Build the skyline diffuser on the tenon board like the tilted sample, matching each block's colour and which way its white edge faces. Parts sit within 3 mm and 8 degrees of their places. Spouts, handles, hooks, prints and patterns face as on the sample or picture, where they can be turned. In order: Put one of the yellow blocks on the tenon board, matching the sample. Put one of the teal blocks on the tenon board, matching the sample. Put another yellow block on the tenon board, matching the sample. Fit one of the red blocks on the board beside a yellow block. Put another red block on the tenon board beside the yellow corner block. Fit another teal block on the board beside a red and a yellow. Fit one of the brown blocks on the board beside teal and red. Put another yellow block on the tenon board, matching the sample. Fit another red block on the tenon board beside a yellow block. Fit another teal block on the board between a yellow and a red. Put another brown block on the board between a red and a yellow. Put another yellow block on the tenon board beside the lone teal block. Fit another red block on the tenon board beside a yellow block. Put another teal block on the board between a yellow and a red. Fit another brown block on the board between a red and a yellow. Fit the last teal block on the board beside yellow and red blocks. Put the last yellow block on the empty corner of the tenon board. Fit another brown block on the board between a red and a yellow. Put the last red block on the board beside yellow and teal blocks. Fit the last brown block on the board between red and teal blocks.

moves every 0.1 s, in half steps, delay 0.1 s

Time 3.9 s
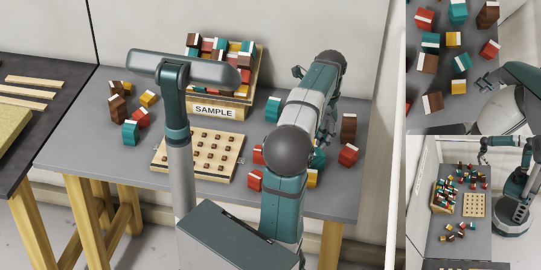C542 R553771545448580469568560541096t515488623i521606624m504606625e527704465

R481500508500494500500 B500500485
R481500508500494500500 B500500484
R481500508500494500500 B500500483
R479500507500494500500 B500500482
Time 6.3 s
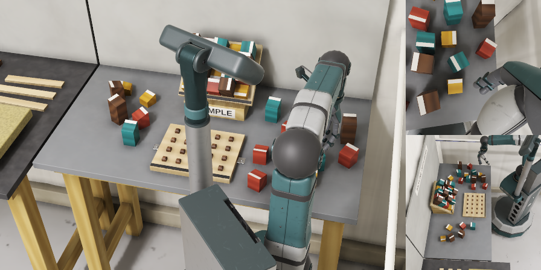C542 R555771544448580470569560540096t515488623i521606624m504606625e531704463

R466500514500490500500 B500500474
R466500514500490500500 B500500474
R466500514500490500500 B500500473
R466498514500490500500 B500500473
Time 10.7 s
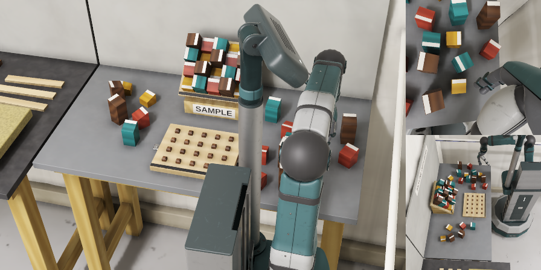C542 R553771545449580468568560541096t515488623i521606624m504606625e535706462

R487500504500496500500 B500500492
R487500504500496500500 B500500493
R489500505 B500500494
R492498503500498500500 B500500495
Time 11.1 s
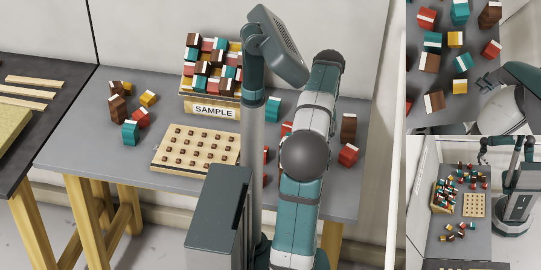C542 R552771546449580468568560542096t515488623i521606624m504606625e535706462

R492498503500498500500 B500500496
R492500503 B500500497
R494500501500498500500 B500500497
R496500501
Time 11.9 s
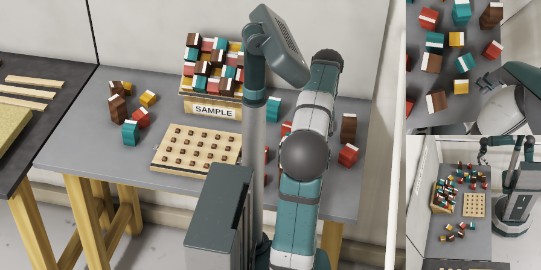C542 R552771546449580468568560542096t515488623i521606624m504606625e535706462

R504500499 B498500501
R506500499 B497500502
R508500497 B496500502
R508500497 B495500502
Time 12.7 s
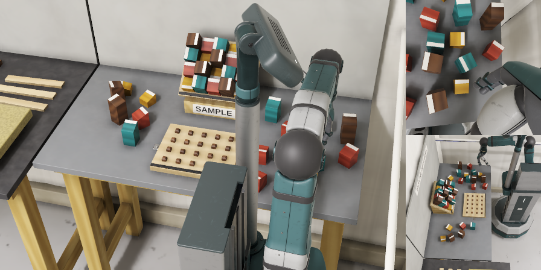C542 R551771546449580467567560542096t515488623i521606624m504606625e533706463

R519500494 B492500502
R519500494 B491500503
R521500493500502500500 B490500503
R521500493 B490500503
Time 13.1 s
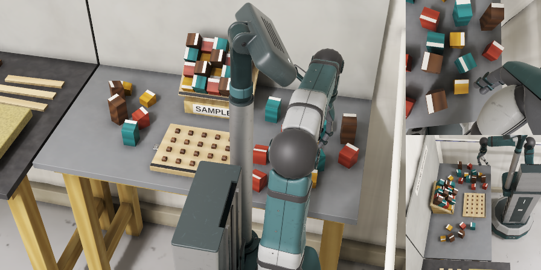C542 R551771546449580467567560543096t515488623i521606624m504606625e530706464

R525500493 B490500503
R525500493 B489500504
R525500493500502500500 B488500504
R527500491 B487500504
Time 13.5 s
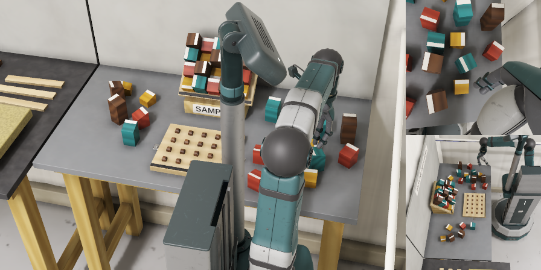C542 R551771546449580467567560543096t515488623i521606624m504606625e526706465

R530500490 B487500504
R532500490 B486500504
R532500490500502500500 B486500504
R533500490 B486500504
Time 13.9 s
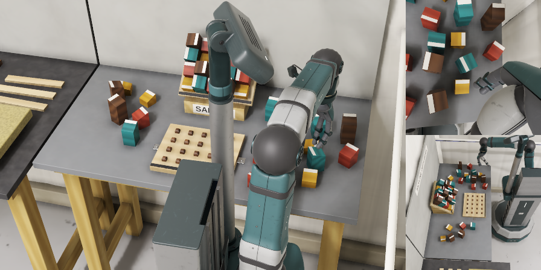C542 R551771546449580467567561543096t515488623i521606624m504606625e522706467

R533498490 B485500505
R535498490500502500500 B484500505
R535500490 B484500505
R538500489500502500500 B484500505
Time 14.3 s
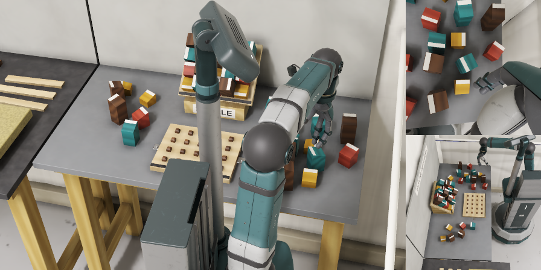C542 R551771546449580467567561543096t515488623i521606624m504606625e518706470

R538500489 B484500505
R536500488500502500500 B483500505
R540500489 B483500505
R540500487502502500500 B482500505
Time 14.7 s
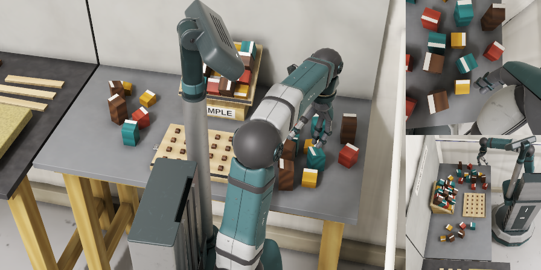C542 R551771546449580467567561543096t515488623i521606624m504606625e513707473

R540500487 B483500505
R540500489500502500500 B482500505
R542500489500502500500 B482500506
R540500489500502500500 B482500506
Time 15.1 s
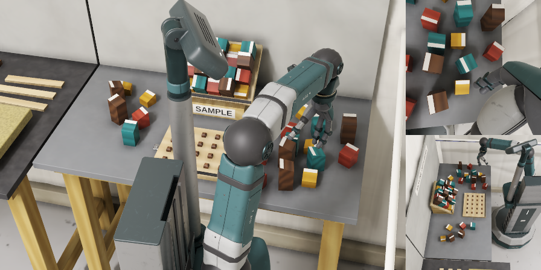C542 R551771546449580467567560543096t515488623i521606624m504606625e508707475

R540500487 B482500506
R544500487500502500500 B482500505
R542500487 B482500506
R542500487500502500500 B481500506
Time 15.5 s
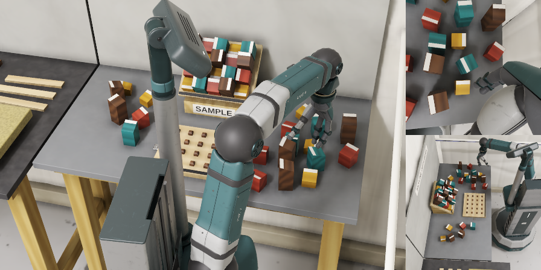C542 R551771547449580467567560543096t515488623i521606624m504606625e504708479

R542500487500502500500 B481500506
R542498487500502500500 B482500505
R542500487500502500500 B482500505
R542500487500502500500 B482500505
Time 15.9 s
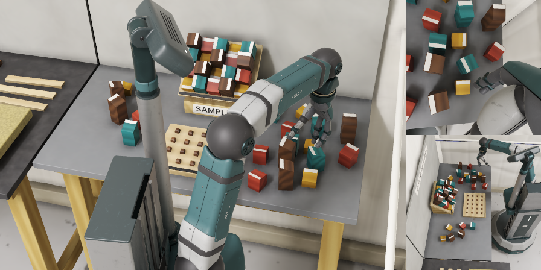C542 R551771547449580467567561543096t515488623i521606624m504606625e500710482

R540500489 B482500506
R540500489500502500500 B483500506
R542502487 B483500505
R540500487500502498500 B483500505
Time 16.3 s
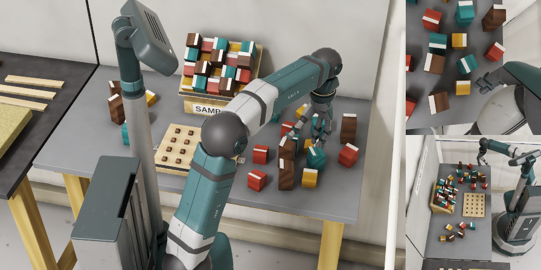C542 R551771547449579467567561543096t515488623i521606624m504606625e497711486

R538500487500502498500 B483500505
R538500489500504500500 B483500505
R538500489 B483500505
R538500489 B484500505
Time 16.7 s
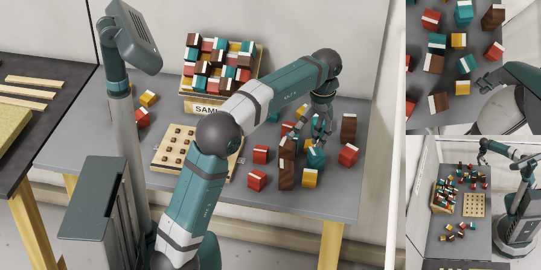C542 R551771547449580467567560543096t515488623i521606624m504606625e494713488

R536500488 B484500505
R535500490500502500500 B485500505
R533500490 B485500505
R533500490500502500500 B486500504
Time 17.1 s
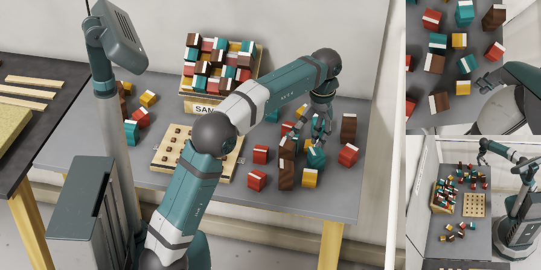C542 R551771547449580467567561543096t515488623i521606624m504606625e492716491

R532500490 B486500504
R532500490500502498500 B487500504
R530500490 B487500504
R530500490500502500500 B488500504
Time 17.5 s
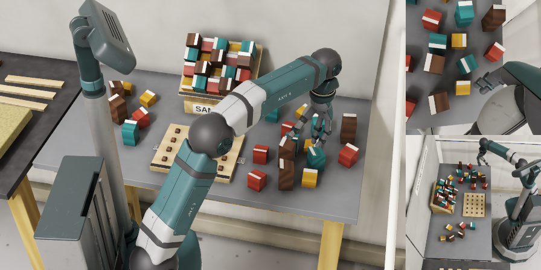C542 R551771547449580467567560543096t515488623i521606624m504606625e490718493

R527500491500502500500 B488500504
R525500493500502500500 B489500503
R523498491 B489500503
R523500491500502500500 B490500503
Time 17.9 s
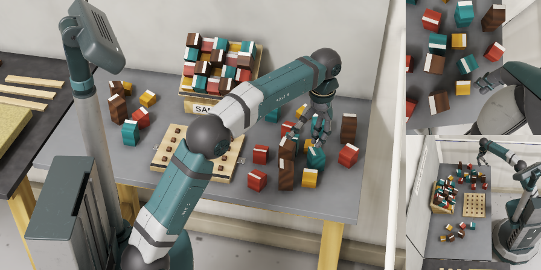C542 R550771547449580467567560543096t515488623i521606624m504606625e488720495

R523500493 B491500503
R519500494 B492500502
R519500492 B492500502
R517500492500502500500 B493500502
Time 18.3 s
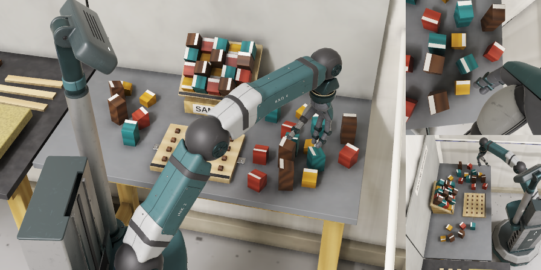C542 R551771547449580467567560543096t515488623i521606624m504606625e488723497

R515500494 B494500502
R513500496 B495500501
R512500498 B495500501
R510500497 B495500501
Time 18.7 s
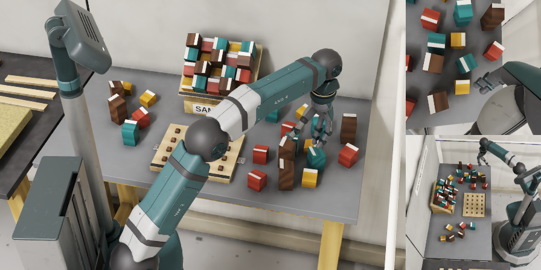C542 R551771546449580468567560543096t515488623i521606624m504606625e487725497

R508500497
R506500497 B497500501
R504500497
R502500498500502500500
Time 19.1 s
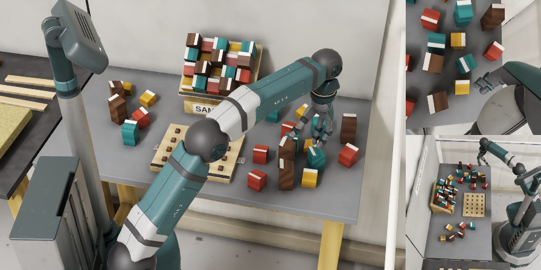C542 R551771546449580467567560543096t515488623i521606624m504606625e487726498

R504498497
R509502493 B500500501
R505500493 B500500504
R503498494500502500500 B500500507
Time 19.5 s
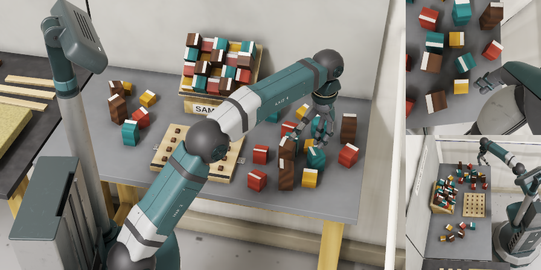C542 R552771546449580468567560543096t515488623i521606624m504606625e488726498

R505498495 B500500510
R507500489500502500500 B500500512
R508500485500504500500 B500500514
R510500481 B500500516
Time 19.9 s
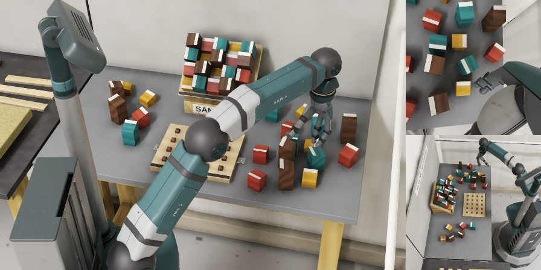C542 R551771548449580467567560544096t515488623i521606624m504606625e487726499

R515500478500504500500 B500500519
R518500472500506500500 B500500520
R518500470500508500500 B500500521
R520500466500508500500 B500500522
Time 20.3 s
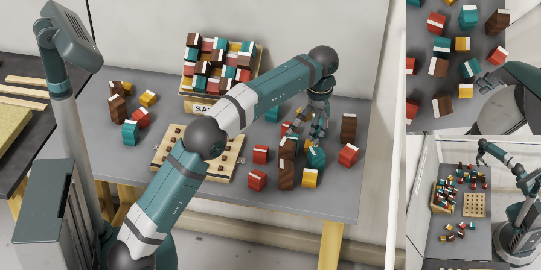C542 R549771549450580466566560544096t515488623i521606624m504606625e487726500

R523500465500508500500 B500500524
R525500463500508500500 B500500524
R525500461500508500500 B500500525
R525500459500508500500 B500500524
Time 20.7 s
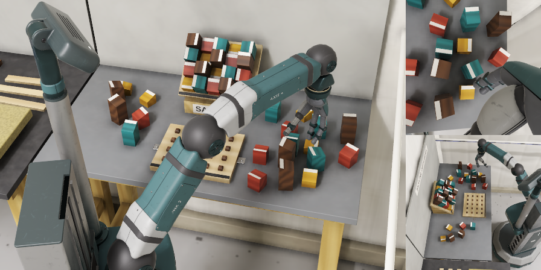C542 R548771551450580466566560545096t515488623i521606624m504606625e486725501

R528498457500510500500 B500500524
R528498457500510500500 B500500523
R527500459500510500500 B500500523
R525500461500508500500 B500500521
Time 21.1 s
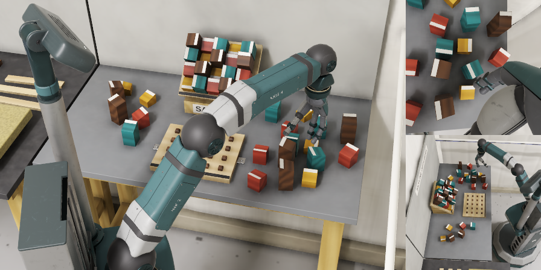C542 R548771551450580466566561545096t515488623i521606624m504606625e486725502

R523500463500508500500 B500500519
R523500463500508500500 B500500518
R523500465500508500500 B500500516
R520500468500506500500 B499500514
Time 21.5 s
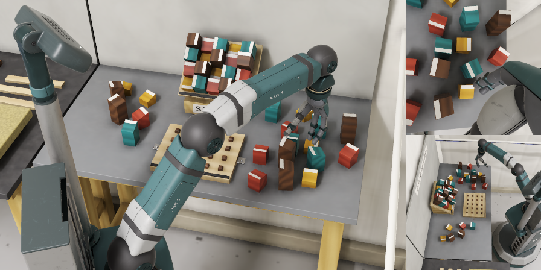C542 R549771550450580466566560545096t515488623i521606624m504606625e485724502

R518500472500506500500 B499500511
R515498476500506500500 B500500509
R513500479 B501500506
R512500483500504500500 B500500503
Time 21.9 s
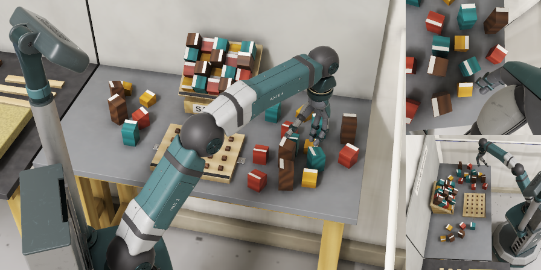C542 R550771548449580467567560544096t515488623i521606624m504606625e485724501

R508500487
R505500491
R505500493500502500500
R505500495
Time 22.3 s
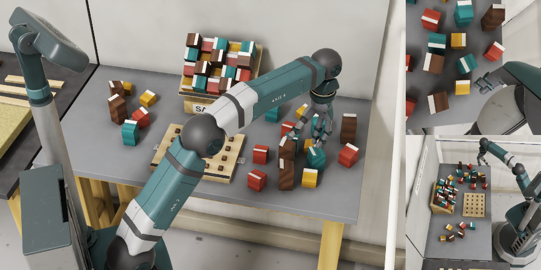C542 R551771546449580467567560543096t515488623i521606624m504606625e486724500

hold
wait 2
Rm500499500
Ri498500500m500488501
Ri496500500m500457488
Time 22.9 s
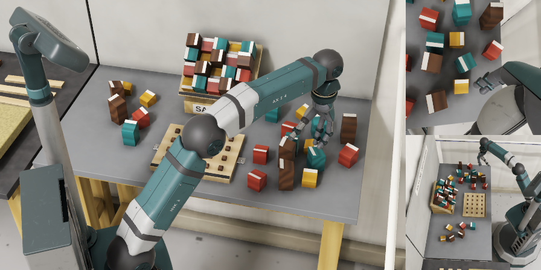C542 R551771546449580468567560542096t515488623i521606624m504606625e486724500

Ri495500500m501442464
Rm502456455
Ri498500500m502480465
hold
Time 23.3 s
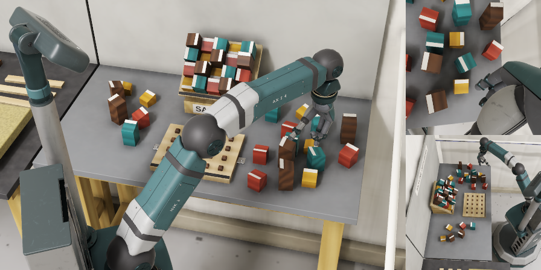C542 R551771546449580468567560542073t515488623i516605624m505549594e486724500

Rm500498493
Rm500499495
hold
hold
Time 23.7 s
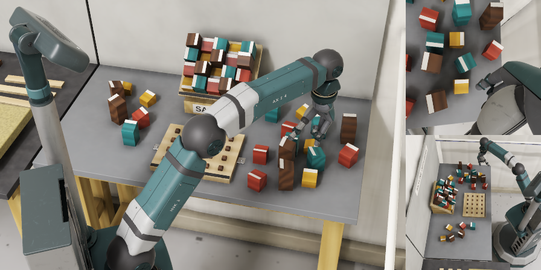C542 R551771546449580468567560542072t515488623i516605624m506544576e486724500

Re498486500
R500502500e498476498
Re496470498
Re498468498
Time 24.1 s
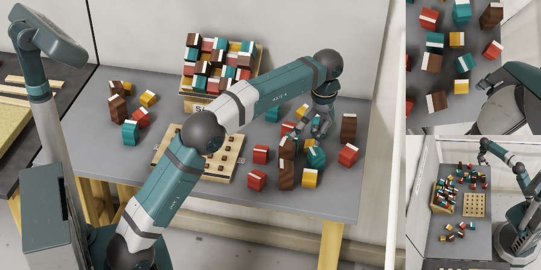C542 R551771546449580468567560542071t515488623i516606624m506543574e486722500

Re498462498
Re498460498
Re498458500
Re500458500
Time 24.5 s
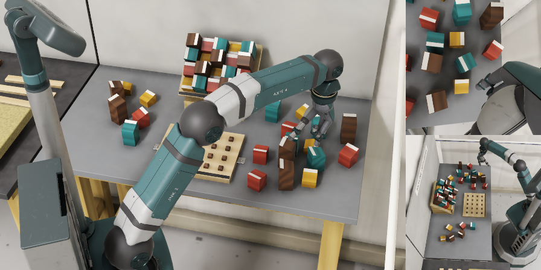C542 R551771546449580468567561542071t515488623i516606624m506543574e485714500

Re500458500
Re502458500
Re502458500
Re504460502
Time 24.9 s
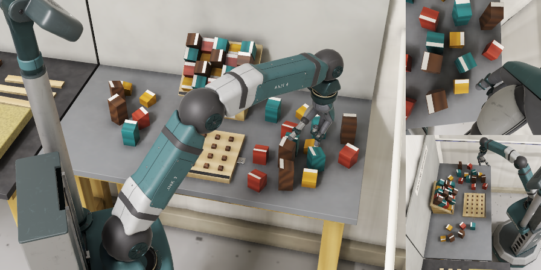C542 R551771546449580468567561542071t515488623i516606624m506543574e486706500

Re504464502
R500498500e504470502
Re502476500
Re502480500
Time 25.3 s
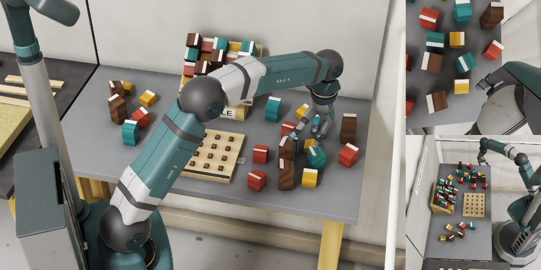C542 R551771546449580468567561542071t515488623i516606624m506543574e486698500

hold
Re500490500
hold
hold
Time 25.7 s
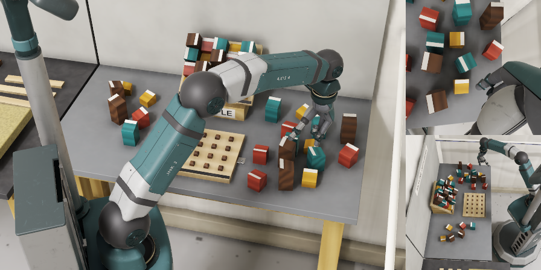C542 R551771546449580468567560542071t515488623i516606624m506543574e487695501

hold
hold
R503500521502500496500t500509501i499491501
R508502547505500493500t500512501i499489501
R512508582510500485500t500514501i500486501
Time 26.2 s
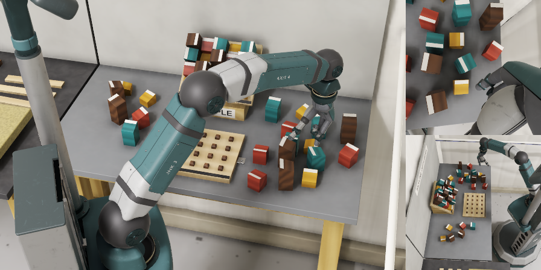C542 R551771546449580468568560542071t515488623i516605624m506543574e487695501

R517510609517502480500t500512500i500487500
R517510621523506475500t500513500i500487500
R519512623528510473500t500508500i500494500
R517512625532514474500t500511500i501491500m500500499
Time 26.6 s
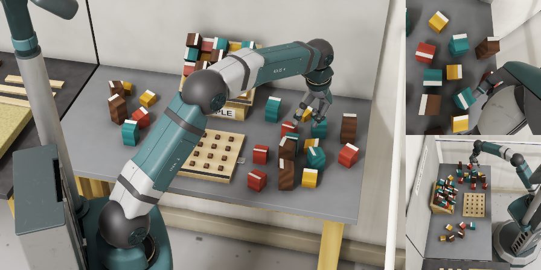C542 R555773568460589478576545547042t515507624i515585625m506543574e487700508

R517512625535514476500t500503500i500496500m500501500
R517514623535514476500t500503500
R519512623537512478500t501510499i501489499m500500499
R519514623536510482500t500501500i500501500m500499500
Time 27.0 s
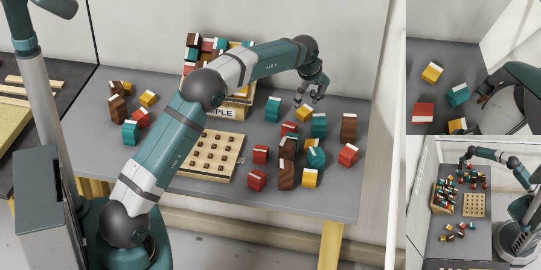C542 R560776594475597502586521547032t515514624i515579625m506544574e487704516

R518514617532508486500
R515512593523506491500m500500501
R510508564517502494500
R504502533
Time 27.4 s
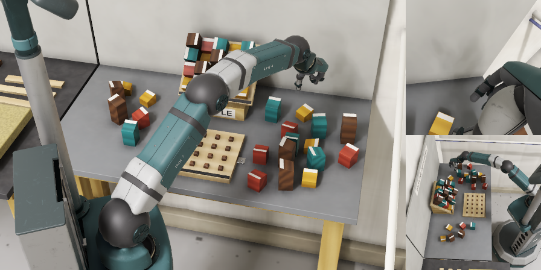C542 R564779616484596522589504545029t515516624i515578625m506543574e489715525

R501500510
hold
hold
R500520500
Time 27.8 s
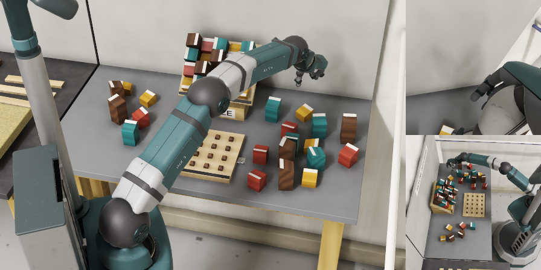C542 R565780622487595527590500545031t515515624i515579625m506543574e489718527

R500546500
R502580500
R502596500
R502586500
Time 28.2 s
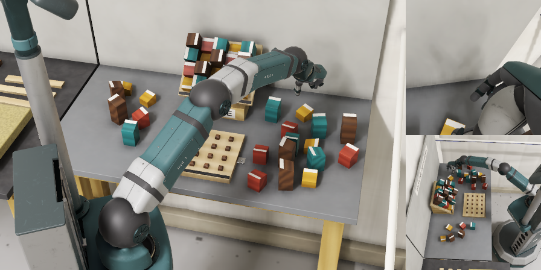C542 R565791623487595527590500545031t515515624i515579625m506543574e490721528

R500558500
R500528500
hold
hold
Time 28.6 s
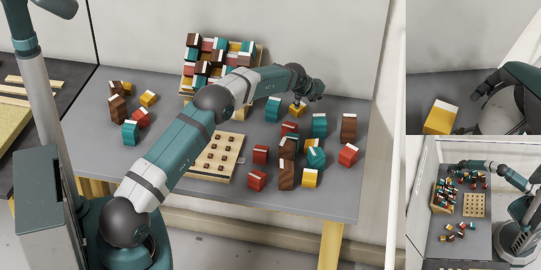C542 R565802623487595527590500545031t515515624i515579625m506543574e492726529

hold
R485484492502500500500i500499500
R466470484504502500500
R433456471506502501500
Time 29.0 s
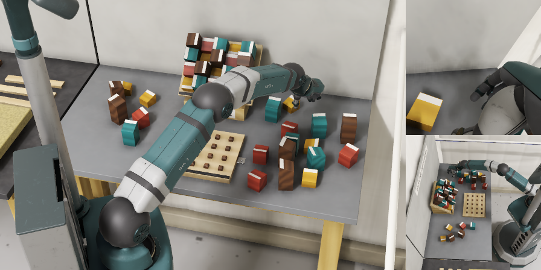C542 R563800622487595528590499544031t515515624i515579625m506543574e491724529

R404456460508502503500
R387458452512502503500
R381460449513504506500
R379462449513502506500
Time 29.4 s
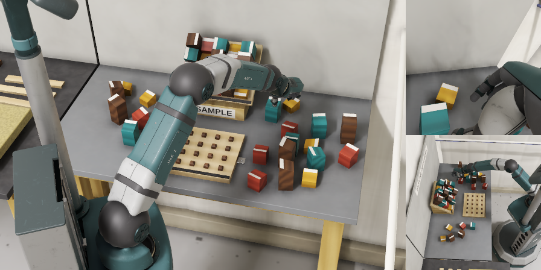C542 R543791613486592536590497543031t515515624i515579625m506543574e480704521

R379464451513502506500
R379466455513502508500
R376468460515500510500
R373472470515496508500
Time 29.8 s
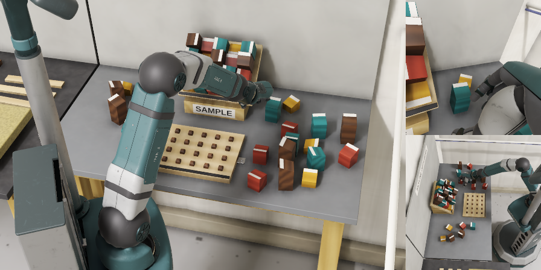C542 R519784603483587546591497541031t515515624i515579625m506543574e466688509

R369476482515494510500
R367484497513490510500
R367494516513486510500
R370504536513484510500
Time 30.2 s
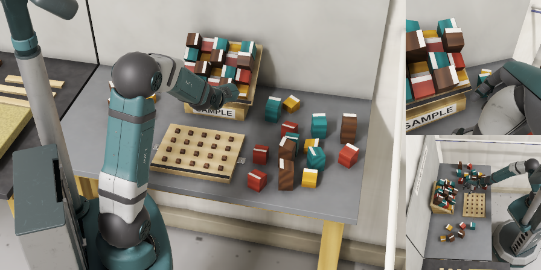C542 R496779600477582553590497544031t515515624i515579625m506543574e454680499

R376512555511484511500
R386522572509482511500
R397530586507482507500
R405536597505482505500
